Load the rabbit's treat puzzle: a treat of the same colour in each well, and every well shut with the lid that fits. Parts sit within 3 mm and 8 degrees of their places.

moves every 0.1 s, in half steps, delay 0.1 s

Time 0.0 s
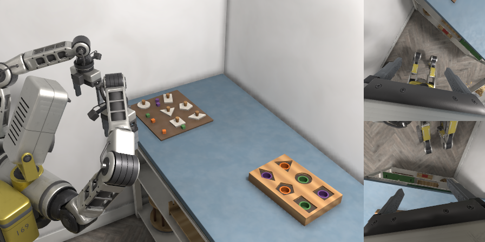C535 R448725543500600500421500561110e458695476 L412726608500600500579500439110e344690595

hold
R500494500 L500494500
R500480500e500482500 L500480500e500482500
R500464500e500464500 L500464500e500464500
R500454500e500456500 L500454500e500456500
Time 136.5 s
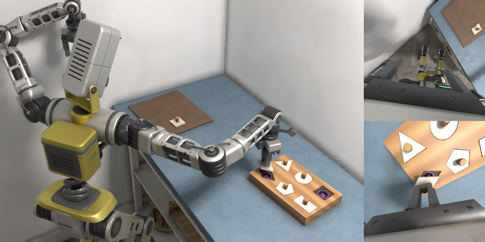C535 R576781577500600500528500404016e522736531 L396711664500600500592500461110e329682652

R504526491
R500522498
hold
R500504502
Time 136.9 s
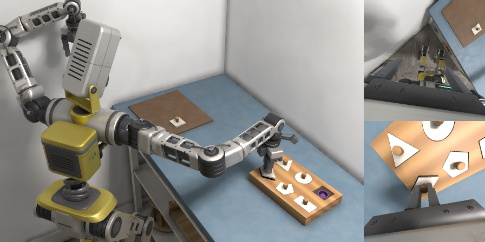C535 R577786575500600500527500404016e522735530 L396711664500600500592500461110e329682652

hold
hold
R500500500
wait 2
R500502502
R498506501
R498508501
R500510500500502500500
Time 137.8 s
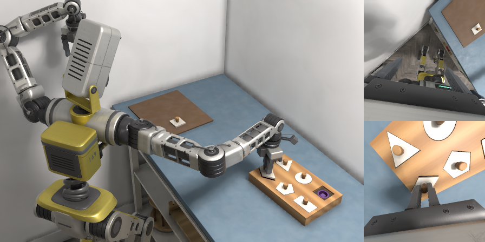C535 R577787575500600500527500404016e522735530 L396711664500600500592500461110e329682652

R500512500
R500510500
R500506500
R500504500
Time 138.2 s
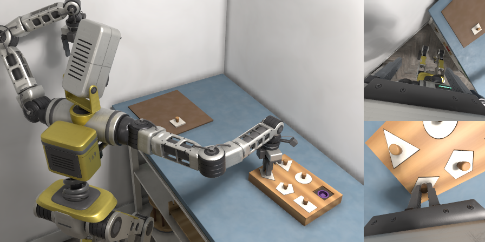C535 R577789575500600500526500404016e522735530 L396711664500600500592500461110e329682652

hold
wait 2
R500502500500500500514
hold
hold
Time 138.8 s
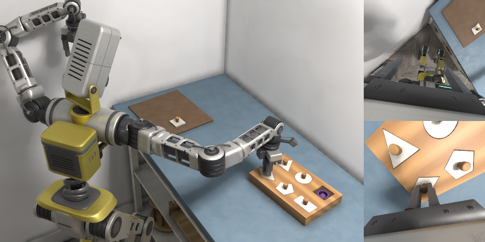C535 R577790575500600500526500404030e522735530 L396711664500600500592500461110e329682652

hold
R500488502e502510500
R497468503e500508500
R482456520500498500500
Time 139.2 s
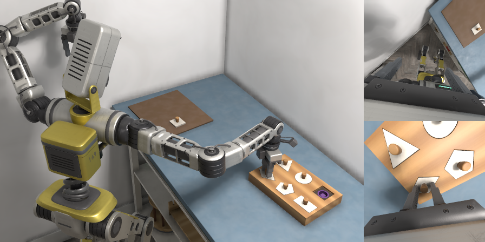C535 R577788576500600500526500404030e522736530 L396711664500600500592500461110e329681652

R457456547500496498500
R439468569501490496500
R433484578502478492500
R435494578505470489504
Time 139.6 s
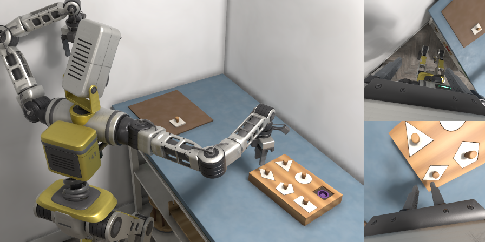C535 R567780587502600500532500405030e522736531 L396711664500600500592500461110e329682652

R438498575507466489500
R440500576507464489500
R440500576509464490500
R440500574509464490500
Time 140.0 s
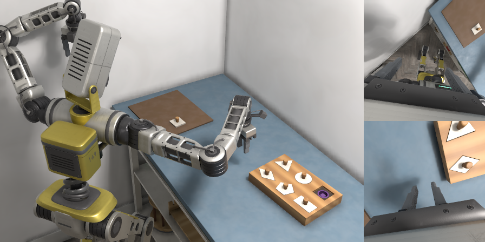C535 R553779604511599507556500417034e524736533 L396711664500600500592500461110e329682652

R438500573509464490500
R438500575511464490500
R438500575512464493500
R438500575512466493500
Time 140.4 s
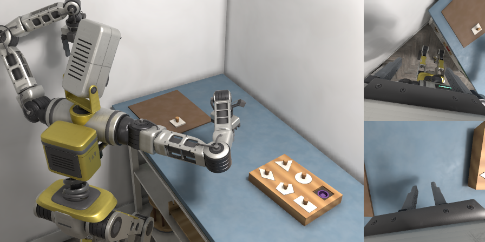C535 R542779618515598516574500433034e527737538 L396711664500600500592500461110e329682652

R438498575512466493500
R438498575512464493500
R436498575512464495500
R435498576514464495500
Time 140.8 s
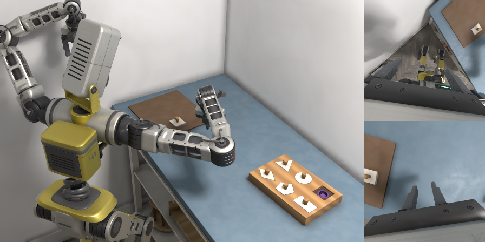C535 R528779635515595528589500455034e532739549 L396711664500600500592500461110e329682652

R435500576514464495500e514504559 Le498500500
R434500574515464498500e511500561
R434496574515464498500e507508564
R434500574515464500500e506510565
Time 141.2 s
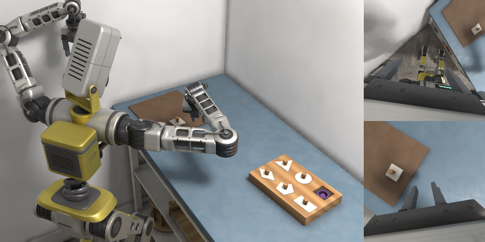C535 R513779651508591541598500481034e535740563 L396711664500600500592500461110e329681652

R433502576515464500500e501514570
R434510574512470501500e498516572
R435522570510478501500
R449528553506486500500
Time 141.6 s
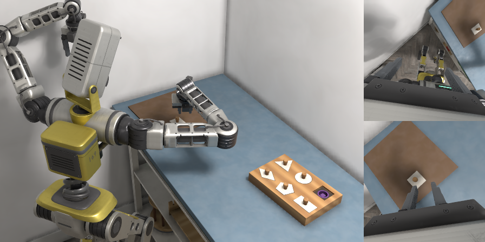C535 R499780668497586550600500506034e536744578 L396711664500600500592500461110e329681652

R472530528
R491528512
R499526504
R500518500
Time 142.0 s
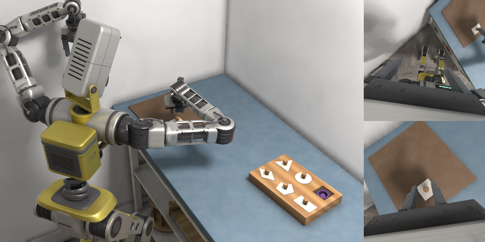C535 R491787676494585552599499513034e534748587 L396711664500600500592500461110e329681652

R500508498
R500502498
hold
hold
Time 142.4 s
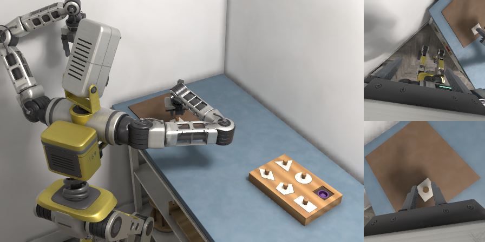C535 R491788676494585552599500513034e534748587 L396711664500600500592500461110e329681652

hold
R502512499
R502524499
R500528498
R500526498
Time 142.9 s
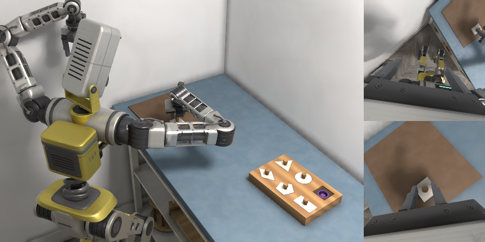C535 R491793675494585552599500513034e534750586 L396711664500600500592500461110e329681652

R500522498
R500518500
R500512500
hold
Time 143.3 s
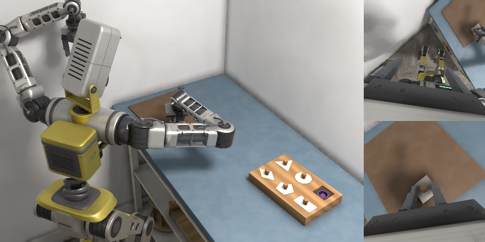C535 R492796675494585552599500513034e534751586 L396711664500600500592500461110e329681652

hold
R500498500500500500479
hold
R500500500
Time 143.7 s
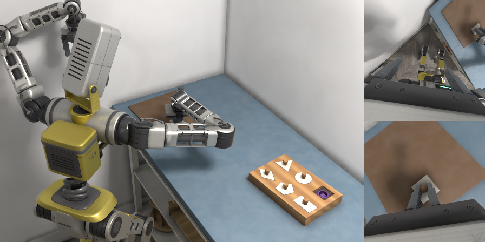C535 R492796675494585552599500513017e534751586 L396711664500600500592500461110e329681652

hold
R500500500500500500495
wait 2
R500480500500500500504
R503456497
R514434485
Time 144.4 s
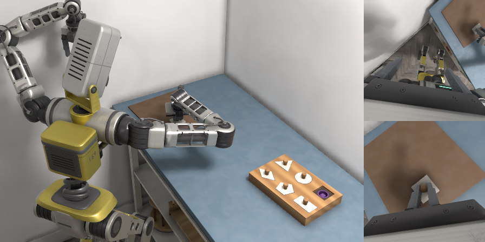C535 R492793675494585552599500513016e534751586 L396711664500600500592500461110e329681652

R530422472
R551434455500504502500
R565454440500510502500
R575476432500516500500
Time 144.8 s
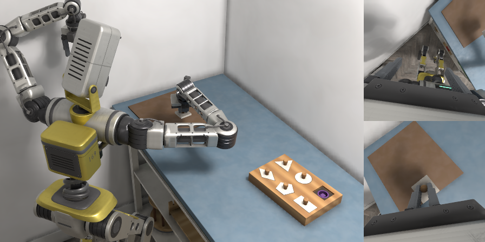C535 R502778665495585553600500509016e536744573 L396711664500600500592500461110e329681652

R580490429500522500500
R582498428500528500500
R582500428500532500500
R582500428500532500500
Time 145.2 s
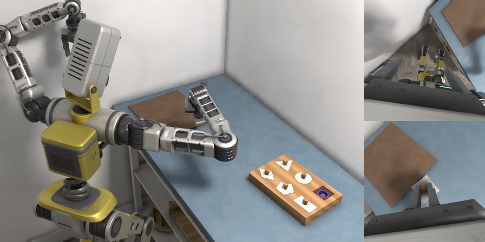C535 R517777652504585553600500492016e534741556 L396711664500600500592500461110e329681652

R582500428498530500500e469484420
R582500428498530500500e467492426
R583500426500532500500
R581500425500532500500
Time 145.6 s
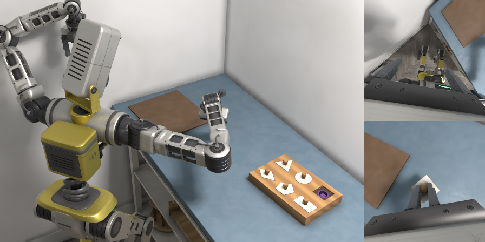C535 R538777634518585550594501466016e525737534 L396711664500600500592500461110e329682652

R581502425498530500500
R583500426498530500500
R583500426500532498500e469496461
R581500425500532498500e473502468
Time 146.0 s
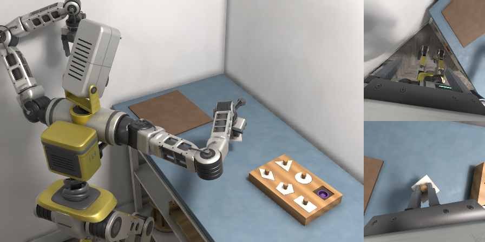C535 R556777617529585544583500445016e517735524 L396711664500600500592500461110e329681652

R581500425500532500500
R581500425500530500500
R581500425498530500500
R581500424498532500500
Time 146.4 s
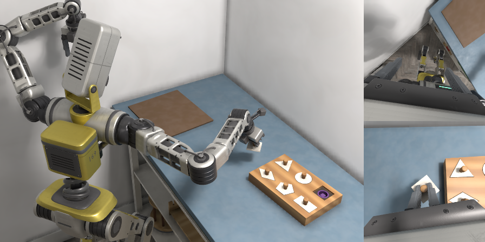C535 R574777601538585536568500427016e513734520 L396711664500600500592500461110e329681652

R581500425500532500500e497502497
R579500425500532498500e500504500
R579500423500530498500e507504506
R579498423500530500500
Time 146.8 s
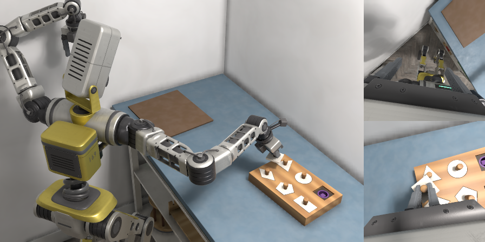C535 R591777584546585526549500413016e513734520 L396711664500600500592500461110e329681652

R579500425498532500500
R579500425498532500500
R579500425500530500500
R579502425500528498500
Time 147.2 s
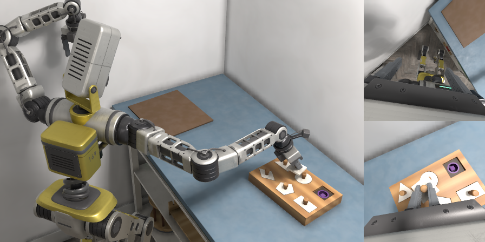C535 R609777567550585515528501404016e517734525 L396711664500600500592500461110e329681652

R578508427499524498500
R570514435499516498500
R559520447500508500500
R537526466500504500500
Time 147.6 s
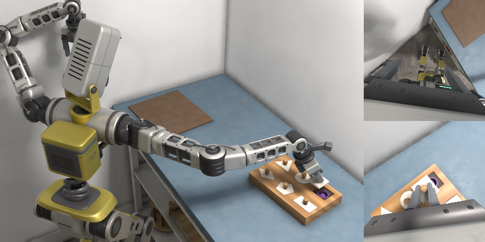C535 R624780552552585508515500401016e524736534 L396711664500600500592500461110e329681652

R517526488
R507524498
R502520500
R500512502
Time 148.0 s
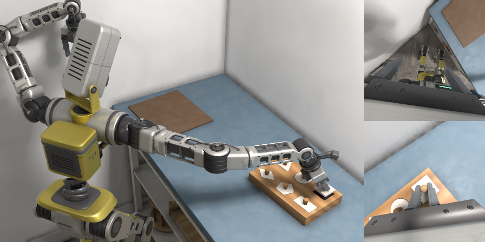C535 R626785550552585508514500401016e526737536 L396711664500600500592500461110e329681652

hold
R498500500
hold
R500500500
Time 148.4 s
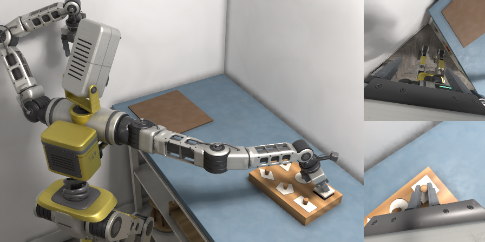C535 R626786550552585508514500401016e526737536 L396711664500600500592500461110e329681652

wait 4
R501500502
hold
hold
hold
R500502498
R500506498
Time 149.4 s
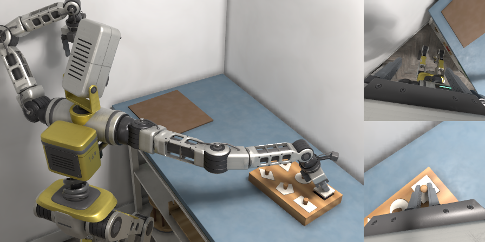C535 R626786551552585508514500401016e526737536 L396711664500600500592500461110e329681652

R500508500
R498510500
R498512500
R500510500
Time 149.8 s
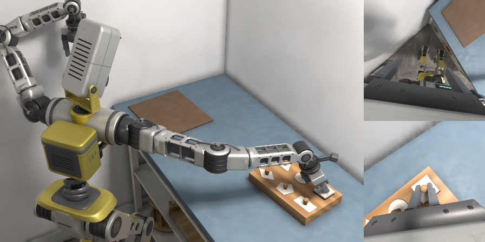C535 R626787551552585508514500401016e526737536 L396711664500600500592500461110e329681652

R500506500
R500504500
hold
hold
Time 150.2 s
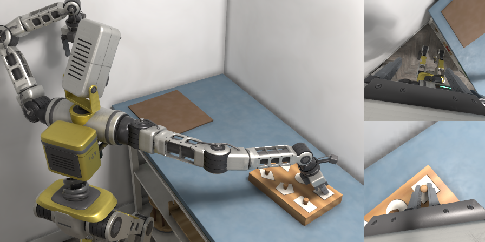C535 R626789550552585508514500401016e526737536 L396711664500600500592500461110e329681652

hold
R500500500500500500513
hold
hold
hold
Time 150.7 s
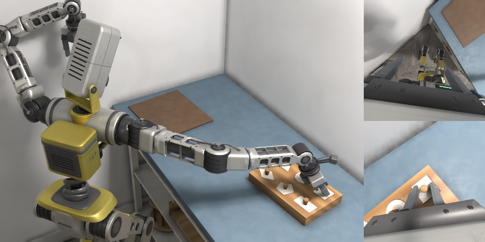C535 R626789550552585508514500401029e526737536 L396711664500600500592500461110e329681652

R500488500e499504498
R500468500e499504498
R498446501499500504540
R492428500497500512540
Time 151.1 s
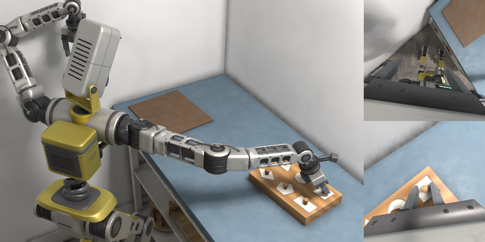C535 R626784550552585508514500401029e526737536 L396711664500600500592500461110e329681652

R487430501496500517540
R481450501497500522540
R479464501497500522539
R475470502496500524500
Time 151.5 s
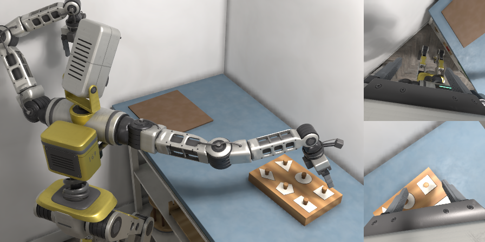C535 R623771550540592506515500401110e531737547 L396711664500600500592500461110e329681652

R468474504496500524500
R465478508496500524500
R466476504495500521500
R466478506496500516500
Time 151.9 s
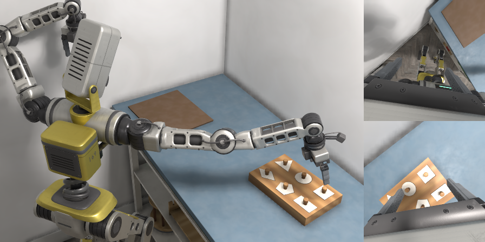C535 R617766551525597504514500401110e534733557 L396711664500600500592500461110e329681652

R470484503497500512500
R484494500
hold
hold
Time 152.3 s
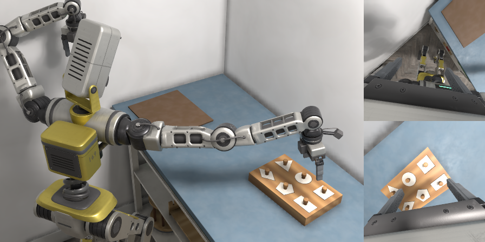C535 R611762552517599502515500401110e534732557 L396711664500600500592500461110e329681652

hold
hold
hold
hold
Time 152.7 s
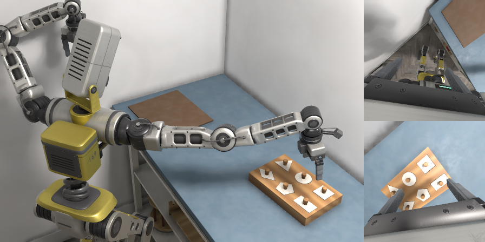C535 R611762552517599502515500401110e534732557 L396711664500600500592500461110e329681652

hold
hold
hold
hold
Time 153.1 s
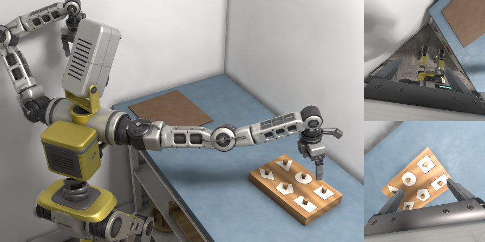C535 R611762552517599502515500401110e534732558 L396711664500600500592500461110e329681652

done
